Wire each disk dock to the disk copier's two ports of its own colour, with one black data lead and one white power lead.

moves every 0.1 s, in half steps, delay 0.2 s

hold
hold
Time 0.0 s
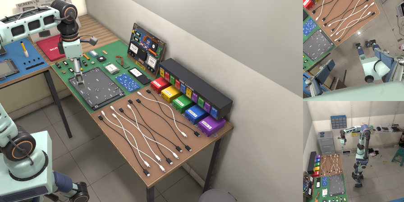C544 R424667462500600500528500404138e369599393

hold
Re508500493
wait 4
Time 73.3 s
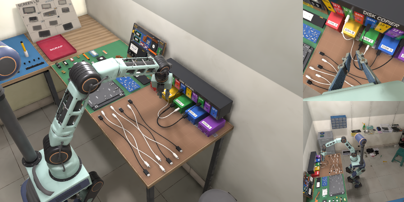C544 R506736511505594534599499487022e436647435

R412520523499462502500
R415528522500460500500
R417536521500460500500
R420544520499462502500
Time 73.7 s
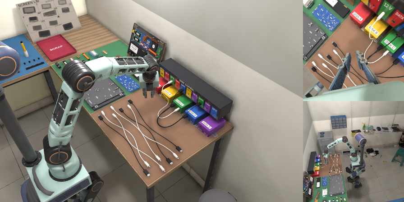C544 R487741516496594534599499516022e432645434

R424548520499464502500
R428554517499462502500e507508519
R438554515502464501500
R457542511502474501500
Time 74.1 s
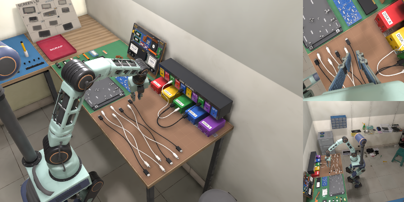C544 R470751520486594531590500544022e432646437

R473530505499482502500
R488514501
R496506500500498500500
hold
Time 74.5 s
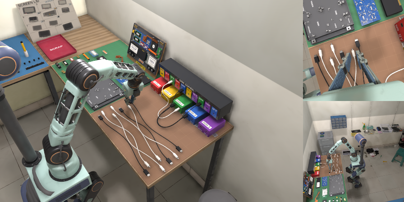C544 R464758522481594528583500556022e434647439

hold
R502508501
R500520500
R500530500
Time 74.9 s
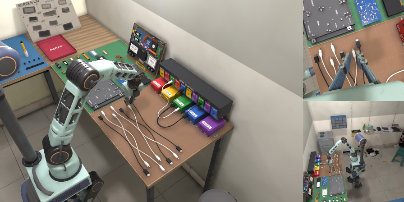C544 R464758522481594529583500556022e435648439

R500532500
R500530500
R501524498
R501514498
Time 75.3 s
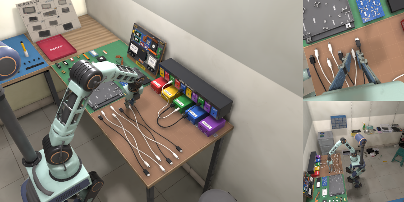C544 R464766522481594529583500556022e438650441

hold
hold
R500504500500500500490
R500504500500500500490
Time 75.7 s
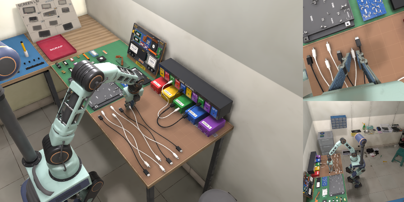C544 R464767522481594529583500556022e439650441

R500502500500500500480
hold
hold
hold
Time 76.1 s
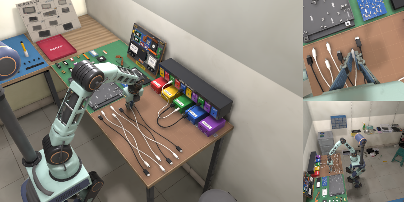C544 R463767521481594529583500556011e439650441

hold
hold
hold
hold
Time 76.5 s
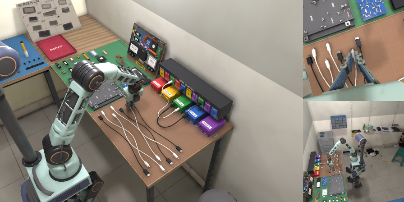C544 R463767521481594529583500556010e439650441

R502488501500502500500
R504472500500506500500
R510464502500518500500
R514466502500528500500
R516466503500534500500
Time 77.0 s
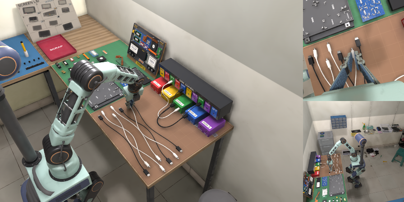C544 R464763522482594530585500553010e436648440

R518464504500538500500
R520468505500538500500
R524472505500538500500
R531480504500538500500
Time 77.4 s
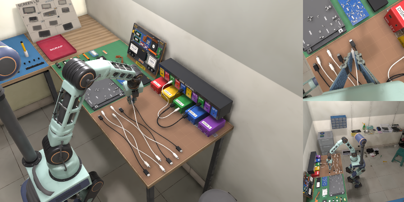C544 R467757522489594533595500533010e431646438

R535486505500536500500
R537494506500536500500
R539496507501538498500
R541498506501538498500
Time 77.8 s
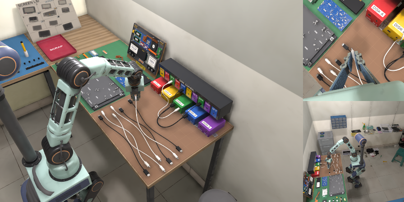C544 R474752523498594535600500505010e427644438

R541496506500536500500
R541498506500536500500
R541498506500538500500
R539498505500538500500
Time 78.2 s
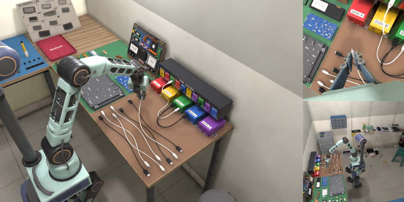C544 R482751524508594534597500477010e427645441

R541496506501538498500
R541498506501538498500
R541500506500538500500
R541508506500536500500
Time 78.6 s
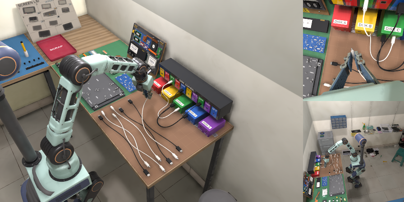C544 R493750526518594530585501447010e427647447

R542518504500536500500
R547532504501532498500
R548542505501524498500
R539536505501514498500
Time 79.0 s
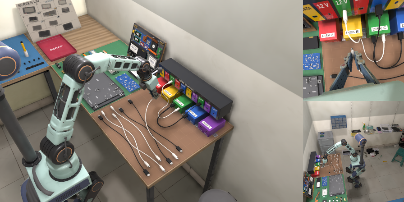C544 R501752527524594525569501428010e429650452

R531524506
R517510501
R506502501500500500500
hold
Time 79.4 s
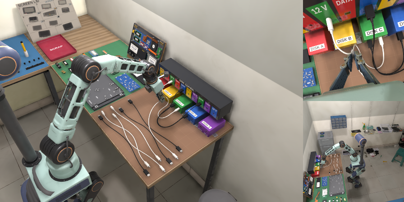C544 R510760528528594522560500420010e434656459

hold
hold
R502500501
R506500505
R509500509
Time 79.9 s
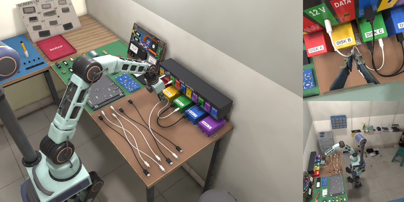C544 R510760528528594522560500420010e434656459

R513500510
R516500512
R522498515
R523498517
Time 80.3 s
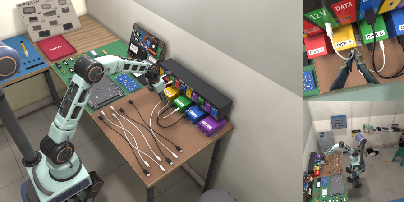C544 R512760530527594521560500420010e436658460

R518498513
R515496511
hold
hold
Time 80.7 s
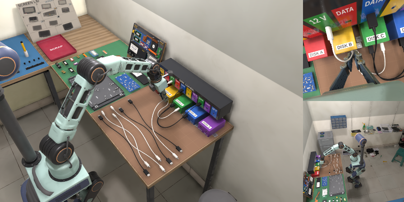C544 R513760531526594520560500420010e437659461

R506496505
R498496499
R497496496
hold
hold
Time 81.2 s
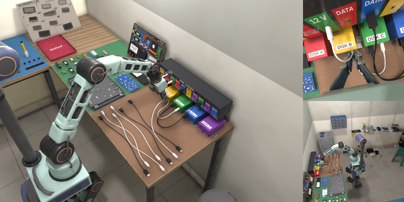C544 R513760531527594521560501420010e436658461

R500496500500500500511
hold
R500498500
hold
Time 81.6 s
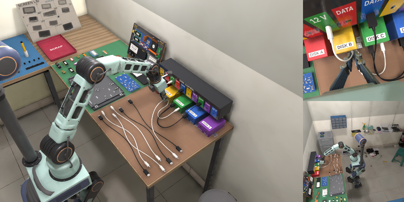C544 R514760531528594522560501420016e436658460

hold
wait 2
R495486497500502500500
R490468493500504500500
R484442486500516500500
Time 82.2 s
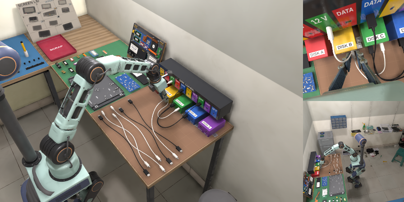C544 R513760531528594522560501420021e436657460

R481424480499528502500
R479420475499534502500
R482426467500538500500
R491444454500540500500
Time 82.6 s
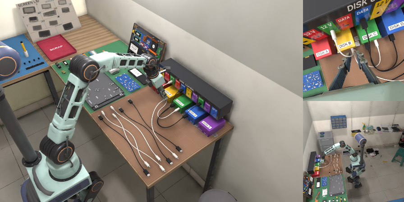C544 R510749528529594519551501414021e430653458

R500466438498538499500
R512486424497538501500
R518498415499538502500
R521506408500538500500
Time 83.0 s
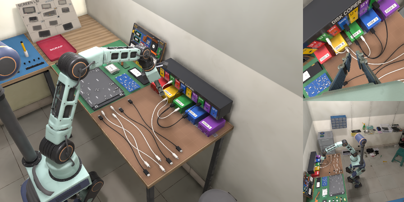C544 R508736518534594510524501403021e422648454

R521508408500538500500
R519508407499538502500
R521508408499538502500
R519510407498538499500
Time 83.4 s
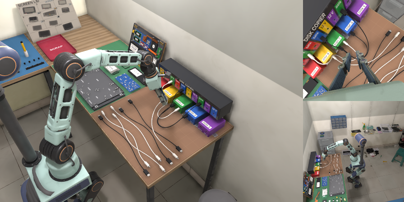C544 R513737496534594499492502400021e420645448

R520514410498538499500
R518520414500538500500
R519526412499538502500
R518530414497538501500
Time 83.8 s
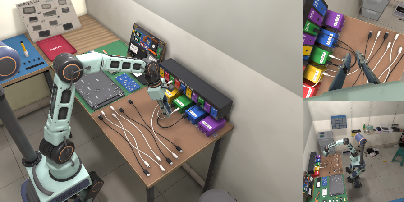C544 R516739479533594490468502405021e420644446

R518534415498538499500
R517534417500536500500
R518534415500538500500
R517540422500536500500
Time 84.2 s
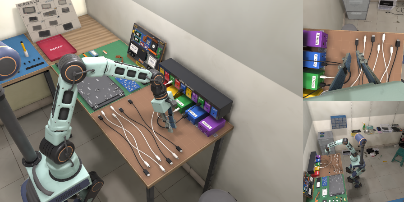C544 R521747457528594480439501421021e426646447

R510544436498532499500
R507538452498526499500
R503528475500516500500
R501514489500508500500
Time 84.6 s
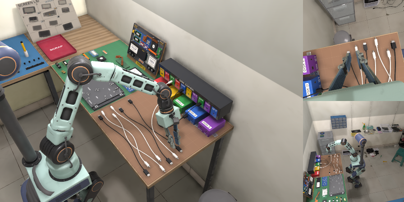C544 R524756442521594474421501439021e432650449

hold
hold
hold
hold
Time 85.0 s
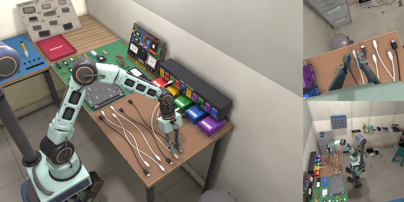C544 R524758439520594473417501444021e433651450

R500510500500498500500
R499520497
R499530497500496500500
R498532499500494500500
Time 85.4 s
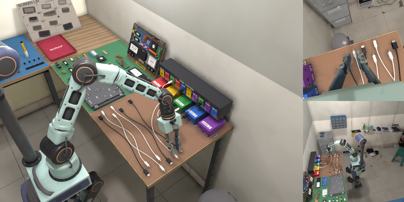C544 R524760439520594473418501443021e434651450

R498530499500494500500
R498524499
hold
R499504502500498500500
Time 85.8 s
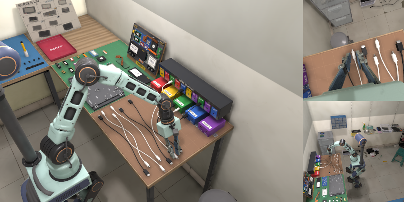C544 R524767439521594473420501440021e436653451

R499502502500498500490
R500502500500500500478
hold
hold
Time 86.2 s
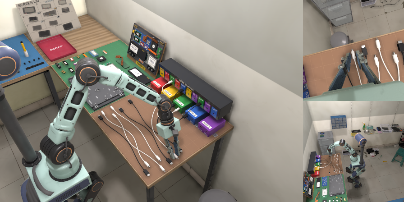C544 R524767439521594473421501439020e436653451

hold
hold
hold
hold
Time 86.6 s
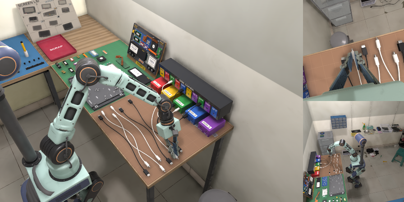C544 R524767439521594473420501440011e436653452

R501484503500498500500
R501468507500494500500
R503452517500482500500
R507444528500470500500
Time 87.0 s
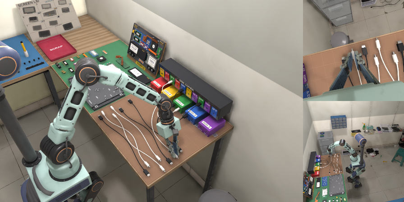C544 R524764440522594474422501438010e434652450

R508438535500464500500
R508440539500464500500
R507448545500464500500
R507456552500462500500
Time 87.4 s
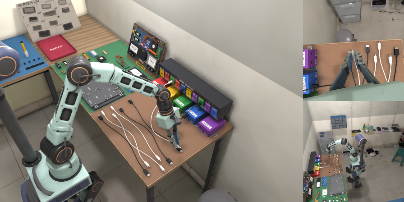C544 R525751447528594480440501420010e429647445

R505464560500462500500
R504470566500464500500
R504472571500462500500
R503474570500462500500
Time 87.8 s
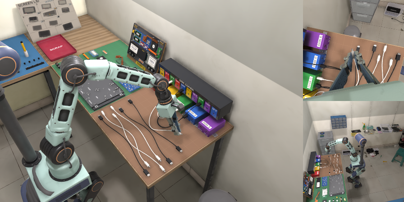C544 R526742460532594488464501407010e426645442

R504474571502462501500
R504476571502462501500
R504482571500462500500
R504488572501464498500
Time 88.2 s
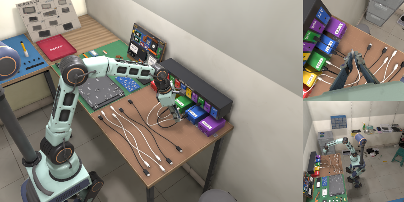C544 R527737473534594497489501401010e426645442

R505494575501464498500
R505496575500462500500
R505498575502462501500
R505498573503462499500
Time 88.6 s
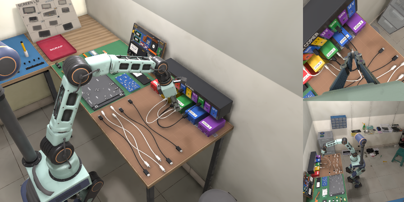C544 R528735491534594507521500402010e430648445

R508504572503464499500
R517510568500466500500
R533520562500466500500
R545528550501472498500
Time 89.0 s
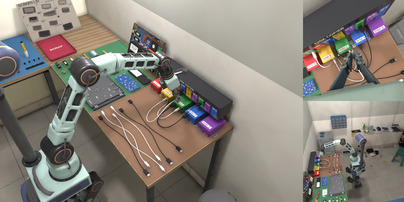C544 R530735507530594516547500412010e437652449

R541526535503482499500
R529514523503490499500
R516504512
R505502504500498500500
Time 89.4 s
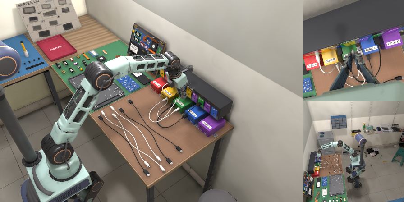C544 R539740515527594521560501420010e447661453

R500500500
hold
hold
hold
R502500501
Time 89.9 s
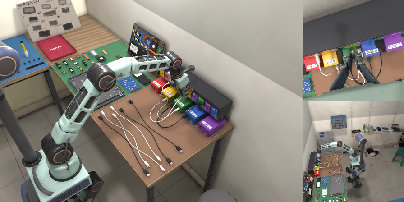C544 R539740516527594521561501420010e447661454

R504500502
R506500505
R510500507
R515500511
R516500512
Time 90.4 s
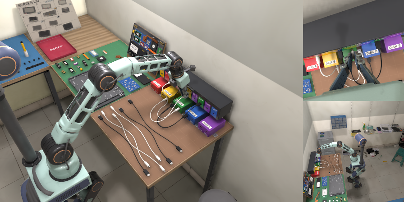C544 R541740517527594521560501420010e449663454

R522500515
R524498516
R524498516
hold
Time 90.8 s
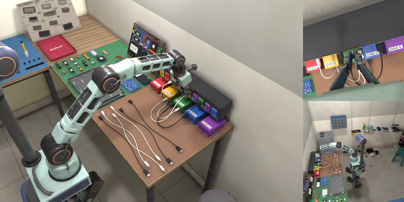C544 R542741518525595520561501420010e451666456

hold
R507498503
R499498497
R498498495
